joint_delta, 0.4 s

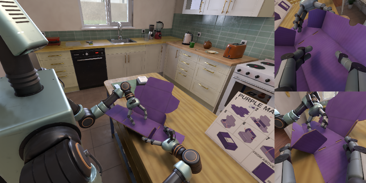R joints 14 15 92 89 -90 20, 503 -99 893, 6 96 -26, 99 -8 -7, 126, tips 0 -82 141, 12 72 147, -12 71 148. L joints 21 -1 98 55 -108 2, 502 46 886, -2 -79 -62, -93 24 -28, 64, tips 0 50 146, 12 -28 147, -12 -33 147. Torso joints 643. Base. Camera 113 -441 1473, 50 69 -52, 82 -58 3

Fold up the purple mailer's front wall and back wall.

R498501501501502498500t500502501i500497501m500497501 L531668397738532478485t500488500i500499500m500504499 B500500500
